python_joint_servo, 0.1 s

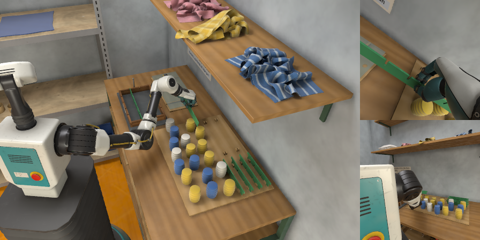R joints 46 29 75 -11 -92 47, 560 -551 123, 4 -9 -99, 41 -91 10, 0, tips 15 39 123, 23 52 125, 6 52 125, -10 42 57, -21 38 54. Torso joints 320. Base. Camera -713 -611 1116, 76 6 -65, 9 -100 0
arm.servo_j([0.801, 0.501, 1.302, -0.195, -1.600, 0.828])
arm.gripper.move(0.000)
arm.move_thumb(0.015, 0.039, 0.123)
arm.move_index(0.023, 0.052, 0.125)
arm.move_middle(0.006, 0.052, 0.125)
arm.move_ring(-0.010, 0.042, 0.057)
arm.move_little(-0.021, 0.038, 0.054)
torso.move(0.320)
base.move(0.000, 0.000, 0.000)

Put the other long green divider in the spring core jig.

arm.servo_j([0.847, 0.361, 1.277, -0.331, -1.624, 0.842])
arm.move_thumb(0.020, 0.074, 0.105)
arm.move_index(0.019, 0.035, 0.117)
arm.move_middle(0.005, 0.035, 0.114)
arm.move_ring(-0.011, 0.042, 0.056)
arm.move_little(-0.020, 0.038, 0.054)
